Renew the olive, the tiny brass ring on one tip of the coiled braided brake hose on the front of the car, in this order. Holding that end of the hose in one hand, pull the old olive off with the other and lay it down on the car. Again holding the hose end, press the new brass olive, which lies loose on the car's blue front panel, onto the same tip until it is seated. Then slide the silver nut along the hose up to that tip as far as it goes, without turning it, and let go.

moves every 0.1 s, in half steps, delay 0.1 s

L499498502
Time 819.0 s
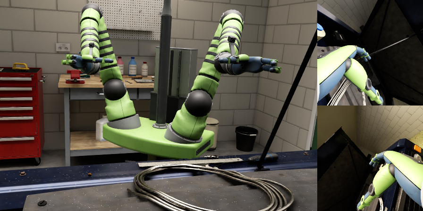C513 R445521506563489423423495437118t515472641i523610644m506610644e417474638 L562514455458497410410496543118t515527641i523390644m506390644e583477598

R499498502i499500500m500498500
Ri497500500m499475497
R500498503i495500500m498442479
Ri494500500m500432451
Ri495500500m502454450
Rm502483463
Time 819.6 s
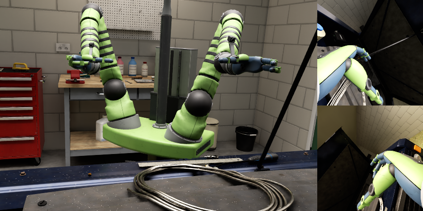C513 R445521507563489423423495437089t515472641i517610644m505542608e417474639 L562514455458497409410496542118t515527641i523390644m506390644e583477598

hold
Rm500499492
hold
Li499500500m500502500
Li497500500m499521499
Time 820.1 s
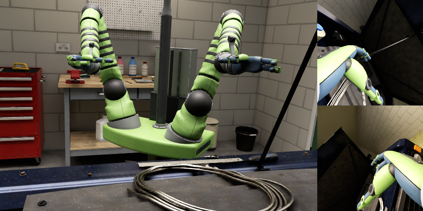C513 R445521507563489423423495437085t515472641i515610644m506533581e417474639 L562514455458497409410496542118t515527641i523390644m506390644e583477598

Li495500500m498554481
Li494500500m500567457
Li495500500m502549443
hold
hold
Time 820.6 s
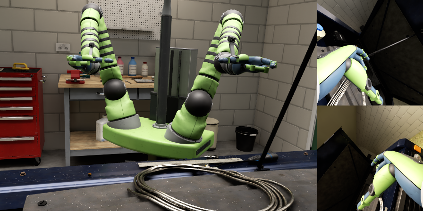C513 R445521507563489423423495437085t515472641i515610644m506533581e417474639 L562514455458497409410496542085t515528641i516390644m506465592e583477598

Lm500501494
Rt500501500i500499500 Lt500499500i500501500
R505500494499500504500t500506502i500494500 L498498499498502496500t500494502i500506500
R515500481496498512500t500511502i500488500 L497498495498504490500t500489502i500512500
R530500463493498522500t500511504i500488500 L493496489496508479500t500489504i500512500
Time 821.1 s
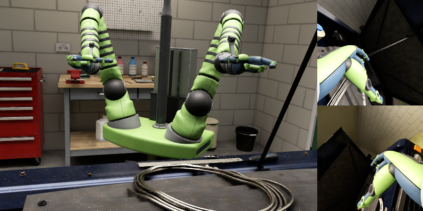C513 R446521506563490423423495437079t515476642i515606644m506533581e417474638 L562514455457497410410497543078t515524642i515394644m506467581e583477598

R547500445491496534500t500512501i500488500 L491496483494512469500t500488501i500512500
R558500434489496540500t500509499i500488500 L486494479491516460500t500491499i500512500
R566502427488496544500t500505498i500488500 L485494478491516457500t500495498i500512500
R571508424487496546500t500505500i500488500 L483496476489518456500t500495500i500512500
R574512423484498546500t500506501i500488500 L483498479489518456500t500494501i500512500
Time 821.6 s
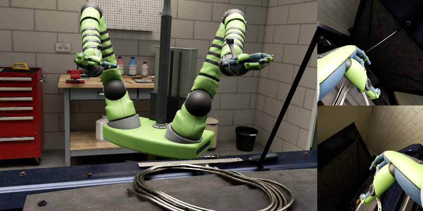C513 R456522495567500425428472436054t515491644i515586644m506533581e419474625 L559514451450504414416520550054t515509644i515414644m506467581e584477594

R578516424484498546500t500508499i500488500 L482504481489518456500i500512500
R583518425482498545500t500507499i500488500 L483510483491518454500t500493499i500512500
R586520428482498545500t500506501i500488500 L483514483492518455500t500493501i500512500
R587524429481498546500t500510501i500488500e553520404 L483518486492520455500t500489502i500512500
R591528432479500545500t500511501i500495500 L482520488492520455500t500488502i500511500
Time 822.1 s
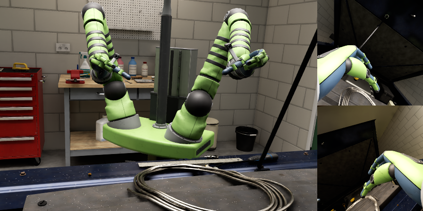C513 R472527479566512426443444440036t515499645i515566644m506533581e425477606 L555516447442517420433547558035t515500645i515434644m506466581e585477588

R592532436479500545500t500511501i500495500 L485524490492520455500t499489501i500505500
R596536438478500544500t499512501i500496500 L485530493492520455500t499489501i500503500
R597540442478502544500t499512501 L487534494492522455500t499489500
R601542445476502542500t499512500 L487538497495522455500t499489500
R604546447475502541500t499501500i500497499 L488542498495522455500t499489500
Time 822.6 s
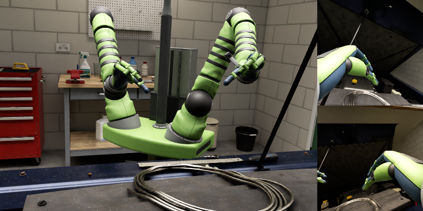C513 R491534466561521423464421450016t516516647i515559644m506534580e438482588 L552523445439532427460567563016t516485647i515442644m506465580e586476582

R603548452476504540500t499501500i500496499m500499497e587548426 L489544501495522455500t499498500i500504499m500501500
R601550458474504538500t499504500i499500500m500499501e589550433 L490548502495522455500t499499500m500501497
R587544468478504534500t499505500i500502500 L493550505495522455500t499496500i499500500m500501501
R568536475482504526500t499505500 L498554509497522456500t499496500i500502499m501501500
R545522485488502518500t498501500i500499500m500499500 L500558510497524456500t498496500m501501497
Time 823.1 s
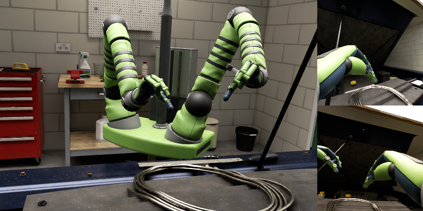C513 R511544456553523418487407465011t516520647i515558644m506534581e454491573 L551533445441549435492576564009t517479647i515444644m506465580e586476576

Rt499502500i500496499m501499497 L501560511498524458500i500499500m500501501
Rt499501500i499500500m501499500 L504560511498524458500t498497500i500501500m500501500
Rt499504500i500498499m500500498 L507562513499526456500t499498499i500497501m500501502
Rt498502499i500502501m500500502 L512564517499526456500i500501500
Ri500499500m500500501 L518568519501526457500t499497499i500502499m500501498
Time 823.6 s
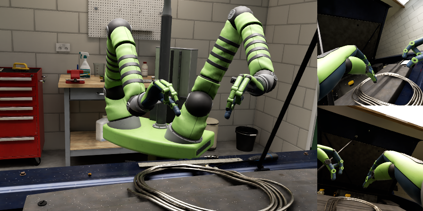C513 R515546455551523417492405469009t517522647i515557643m506534580e459495570 L552547447449565444526574562007t517476647i515444643m506466580e585476570

Rt499503499i500498499m500499498 L521568522502526458500t499500499i500499500m500501502
Rt499500499i500501500m500499501 L522570523502526458500
Rm500499502 L519570521501526460500
L514574514502524463500
L503578502502518471500m500500501
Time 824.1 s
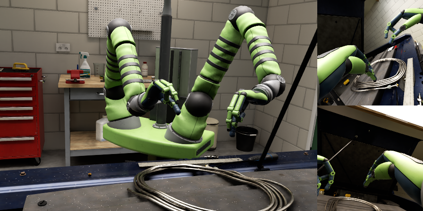C513 R515546455551523417492405469006t517525647i515558644m506535581e459495570 L556562451460579453556561555004t517474646i516443643m506466581e584477564

L490578487502512481500
L482570478
L478558477
L483538483
L489520491
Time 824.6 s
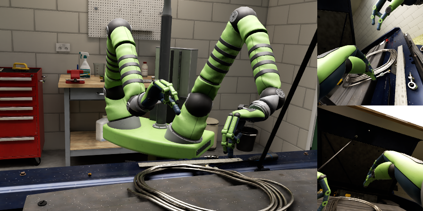C513 R515546455551523417492405469006t517525647i515558644m506534581e459495570 L555577448466584457566554552004t517473646i516443643m506466582e583479552

Rt499498498
Rm500500501
Lt499503498
hold
Rm500499501
hold
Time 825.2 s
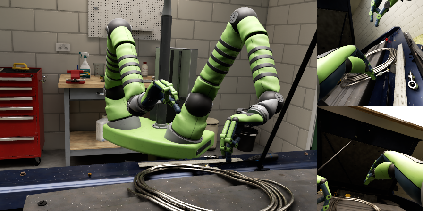C513 R515546455551523417492405469003t517529646i515559644m506535582e459494570 L554579447466583457566554552002t517471646i516443643m506466582e582480548

L498496506
R498496506 L498494506
hold
hold
hold
hold
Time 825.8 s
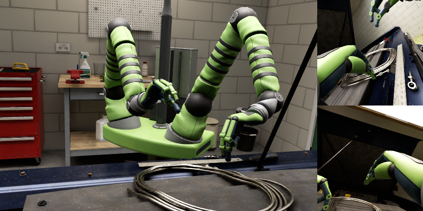C513 R515546455551523417492405469002t517529646i515559644m506534582e459494570 L554578447466583457566554552002t517471646i516443643m506466582e582479549

Lt498505499
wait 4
L494510495
Rt498494499 L489524488
L485534483
L484534482498498499500
L486528486
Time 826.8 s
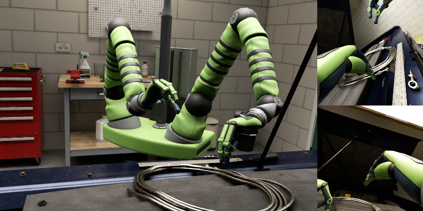C513 R515546455551523417492405469004t517527646i515559644m506534582e459494570 L552582445466584457566554552002t517472646i516443643m506466582e581480545

L488522490
L491518493
L492516494
hold
L496506499
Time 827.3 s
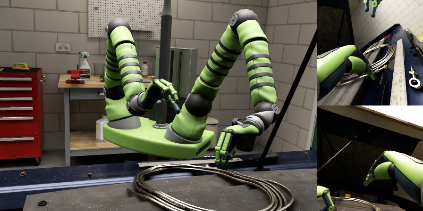C513 R515546455551523417492405469004t517527646i515559644m506534582e459494571 L551587443467583456566554552002t517472646i516443643m506466582e580482539

Lm500501500
Li499500501
Lt498504500
Li499499501m500500499
hold
Lt499495500i500505500
hold
Li500506500
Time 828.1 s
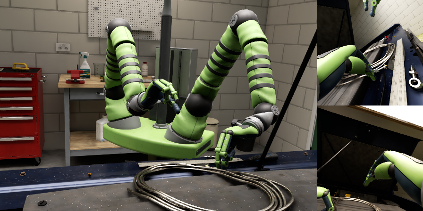C513 R515546455551523417492405469004t517527646i515559644m506534582e459494570 L550587442466583456566554552002t516472647i515445644m506466581e580483538

Lt499496499i500506499
Li500506499
Lt498496499i500502499
Lt499499500i501503499
Lt499492499i501510496m500501498
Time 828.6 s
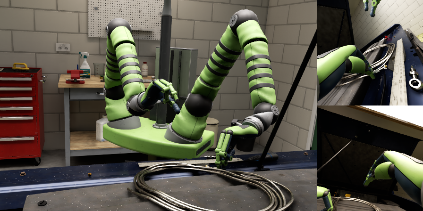C513 R515546455551523417492405469004t517527646i515559644m506534582e459494570 L550587442466583456566554552000t516469646i515448644m506465581e580483538

Lt500484499i502517493m501500496
Lt500479498i503521491
Lt500479498m500500496
Rt499496498 Lm500500496
Lm500500496
Lm500500496
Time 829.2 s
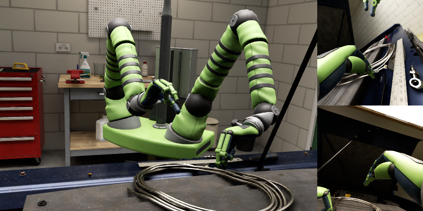C513 R515546455551523417492405469003t517528646i515559644m506534582e459494570 L550587442466583456566554552000t517467646i516449644m506465578e580483538

Lm500500496
Lm500500496
Lm500500496
hold
Lm500500496
hold
Lm501500496
hold
Lm500500496
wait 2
Rt499494499 Lm501500496
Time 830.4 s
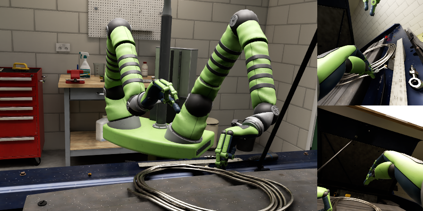C513 R515546455551523417492405469002t517529646i515559644m506534582e459494570 L550587442467583456566554552000t517467646i516449644m506464571e580483538

hold
L499498504
L499490504m500499496
L499478504
L498468503
L499460502502498501500
L496450502503494502500
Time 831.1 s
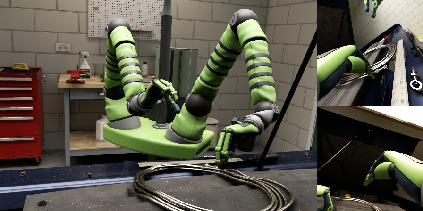C513 R515546455551523417492405469004t517528646i515559644m506534582e459494571 L550585442467583456566554552000t517467646i516449644m506464568e580482540

Rt498496499 L493442502505488507500
L489428501508482509500
L484418500508476512500
L482410501510474513500
Rt499496499 L480408502512472514500
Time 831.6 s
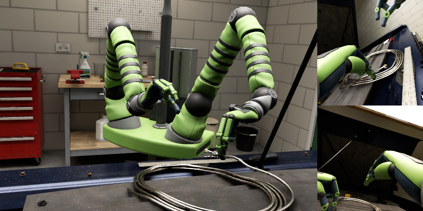C513 R515546455551523417492405469004t517527646i515559644m506534582e459494571 L549574442467584457559554560000t517467646i516449644m506464568e582479550

L482408503512472514500
L482408501512472514500
L483416502510474513500
L486426502508476512500
L490448502
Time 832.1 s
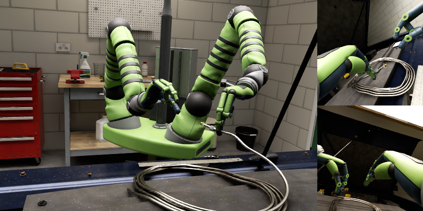C513 R515546455551523417492405469004t517527646i515559644m506534582e459494570 L545556442467584457541554574000t517467646i516449644m506464568e584476565

hold
hold
hold
hold
hold
Lt500470495i503527485
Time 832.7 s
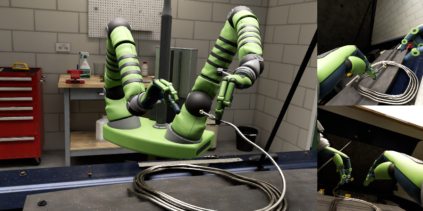C513 R515546455551523417492405469004t517527646i515559644m506534582e459494570 L544550441467584457534554577000t517467646i516449644m506464568e585476569

Lt501467494i504529484
hold
Lt501466494i504530484
hold
hold
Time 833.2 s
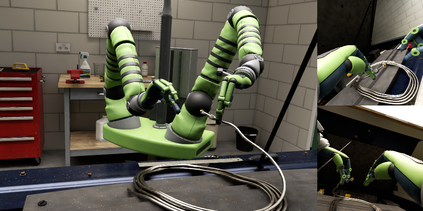C513 R515546455551523417492405469004t517527646i515559644m506534582e459494570 L544550441467584457534554577000t516467646i515450644m506464568e585476569

hold
Lt501466494
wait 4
R503498502495504503500i500499500
R509500502488510508500
R514500501482516516500
R517502501475522521500
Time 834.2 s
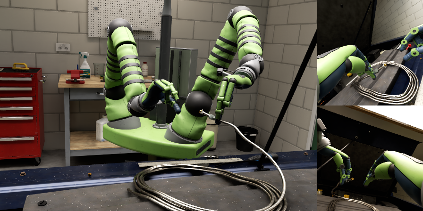C513 R516546455548521415493404473004t517527646i515558644m506534582e460495570 L544550441467584457534554577000t517467646i516450644m506464568e585476569

R520502501472526526500
R523504500470530527500
R524504499470532527500t499496498
R526504500470532527500
R524504499472534526500
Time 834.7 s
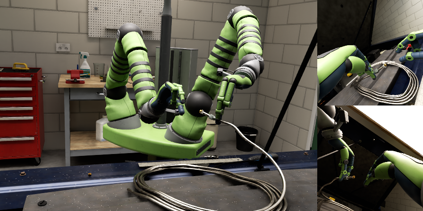C513 R519546454529510405507401492003t517528646i515558644m506534582e471499569 L544550441467584457534554577000t517467646i516450644m506464568e585476569

R524504499472534526500
R524502499473536524500
R524504499473536524500
R524504499476538524500e569546494
R525506497476538524500e569550494
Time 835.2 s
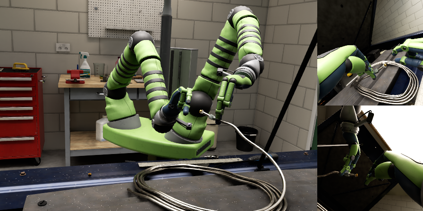C513 R523547452505494400525403507002t517529646i515558644m506534582e483506567 L544550441467584457534554577000t517467646i516450644m506464568e585476569

R525504497477538522500
R524504496477540522500
R524504496478540521500
R522504495481538521500
R518504497485532516500t499494499
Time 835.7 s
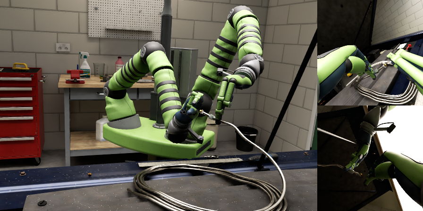C513 R526547451482479404540409512002t517529646i515558644m506534582e496516566 L544550441467584457534554577000t517467646i516450644m506464568e585476569

R514502498488524511500t498494499
R507500501492514507500
hold
hold
Rt499496499
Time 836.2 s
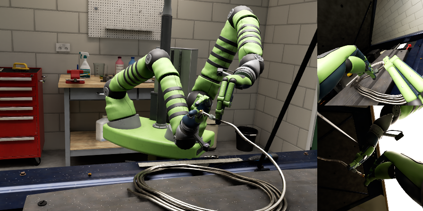C513 R528547451469470410549414512004t517527646i515558644m506534582e501523565 L544550441467584457534554577000t517467646i516450644m506464568e585476569

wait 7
R507500498
R513502493
R517504491
R517504491
R516504493
R513504493
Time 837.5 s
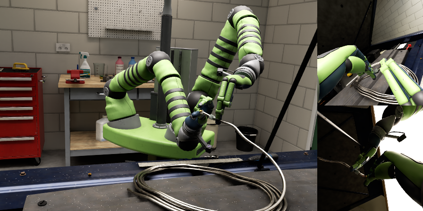C513 R531548449469469410550414512004t517527646i515558644m506534582e502526564 L544550441467584457534554577000t517467646i516450644m506464568e585476569

R510502498
hold
hold
hold
hold
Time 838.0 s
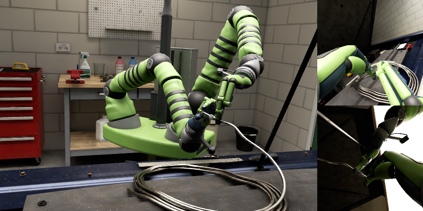C513 R533549448469469410550414512004t517527646i515558644m506534582e503528563 L544550441467584457534554577000t517467646i516450644m506464568e585476569

Rt499504498i500495500
hold
Ri500495500
Rt498503499i500495498m500500499
Rt499513498i501485494m500500497
Rt500521497i503479490
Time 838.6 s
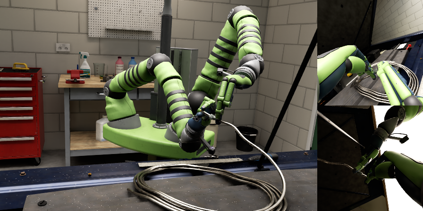C513 R533549448470469410550414512000t517534646i515555644m506534582e503528563 L544550441467584457534554577000t517467646i516450644m506464568e585476569

Rt500517498i503482492m500500496
Rt499512499i501486494m501500496
Rt499509499i499489495m501500496
Rt499507500i500490496m500500496
Rt499506500i501492497m500500496
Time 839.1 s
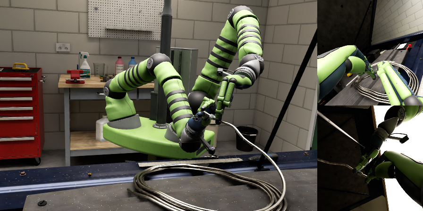C513 R533549448470469410550414512000t517536646i515554644m507535579e503528563 L544550441467584457534554577000t517467646i516450644m506464568e585476569

Rt499505500i501493497m500500496
Rt499507499i501491496
Rt500512499i502487495m500500496
Rt500514499i502486494
Rm500500496
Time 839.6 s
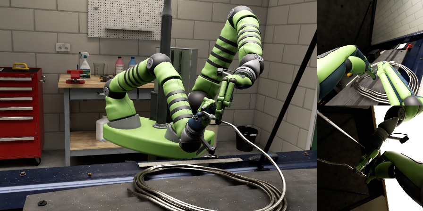C513 R533549448470469410550414512000t517535646i515554644m506535578e503528563 L544550441467584457534554577000t517467646i516450644m506464568e585476569

Rm500500496
Ri501485494
Rt500515498i502484493m501500496
R495496506i502484493m501500496
R491494508
R486492512t500514499i501485494m500500496
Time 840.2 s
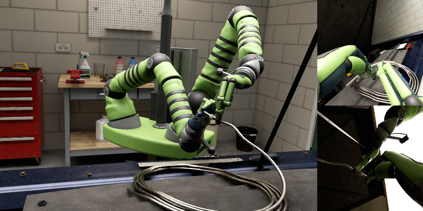C513 R532549448470469410550414512000t517536646i516554644m507535575e503528563 L544550441467584457534554577000t517467646i516450644m506464568e585476569

R484492513
R482492513t499512499i501486494m500500496
R482490513
R478488515t499513498i502483492m500500496
R482490516t499509499i501489496
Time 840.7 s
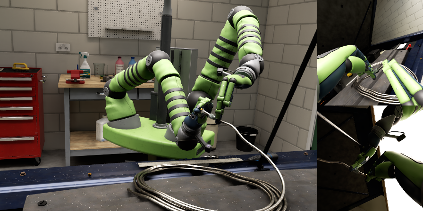C513 R529548450470469410550414512000t517540646i516549642m507535572e502525564 L544550442467584457534554577000t517467646i516450644m506464568e585476569

R479490517t498492500i499501502m500499508
R481490518
R484490513t498494500
Rm500500503
Rm500500503
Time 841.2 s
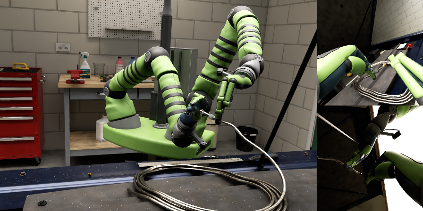C513 R526546453470469410550414513000t517533646i515551644m506533577e500521565 L544550441467584457534554577000t517467646i516450644m506464568e585476569

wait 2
R506500499500500497500t498493500i500505500
R512504494499500494500t498491500i500507500
R519506489496498492500
R523508488498498490500
R523506488496498492500
